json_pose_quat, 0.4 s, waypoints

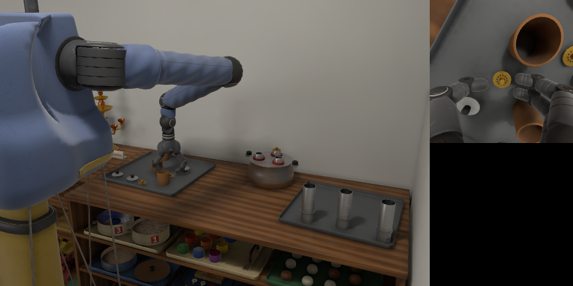R 737 -8 25, 1 0 -100, -60 80 -1, 47, tips 0 -35 159, 15 34 160, -15 34 160. Base. Camera -838 -1066 823, 84 43 -32, 46 -89 -1
{"arm": {"position": [0.737, -0.008, 0.025], "rotation": [0.004, -0.314, 0.949, -0.001], "gripper": 0.047, "thumb": [0.000, -0.035, 0.159], "index": [0.015, 0.034, 0.160], "middle": [-0.015, 0.034, 0.160]}, "base": [0.000, 0.000, 0.000]}

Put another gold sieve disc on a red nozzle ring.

{"arm": {"position": [0.738, -0.007, 0.008], "gripper": 0.031, "thumb": [0.000, -0.027, 0.158], "index": [0.015, 0.025, 0.160], "middle": [-0.015, 0.025, 0.160]}}
